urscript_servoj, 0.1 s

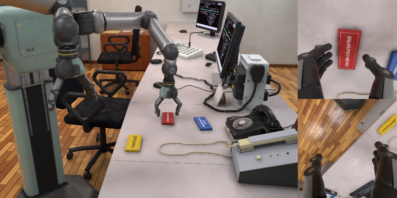R joints 127 16 -119 97 -69 33 77, 533 -77 299, 0 0 -100, 0 100 0, 126, tips 0 -75 145, 23 74 147, 0 74 147, -23 74 147. L joints 100 78 -125 101 -65 -3 -23, 413 497 41, -1 0 -100, 71 71 -1, 76, tips 0 48 145, 23 -46 147, 0 -46 146, -23 -46 146. Torso joints 712. Camera 1369 -477 666, -69 61 -38, 66 75 0
servoj([2.2090, 0.2852, -2.0716, 1.6876, -1.2031, 0.5690, 1.3522]) # right
rq_move(0) # right
set_thumb([0.000, -0.075, 0.145]) # right
set_index([0.023, 0.074, 0.147]) # right
set_middle([0.000, 0.074, 0.147]) # right
set_ring([-0.023, 0.074, 0.147]) # right
servoj([1.7372, 1.3597, -2.1762, 1.7643, -1.1349, -0.0458, -0.4046]) # left
rq_move(100) # left
set_thumb([0.000, 0.048, 0.145]) # left
set_index([0.023, -0.046, 0.147]) # left
set_middle([0.000, -0.046, 0.146]) # left
set_ring([-0.023, -0.046, 0.146]) # left
set_torso([0.712])

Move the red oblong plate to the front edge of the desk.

servoj([2.2092, 0.2858, -2.0713, 1.6887, -1.2032, 0.5688, 1.3527]) # right
servoj([1.6907, 1.3334, -2.1843, 1.7341, -1.0785, -0.0485, -0.4087]) # left
rq_move(99) # left
set_thumb([0.000, 0.049, 0.145]) # left
set_middle([0.000, -0.047, 0.146]) # left
set_ring([-0.023, -0.047, 0.146]) # left
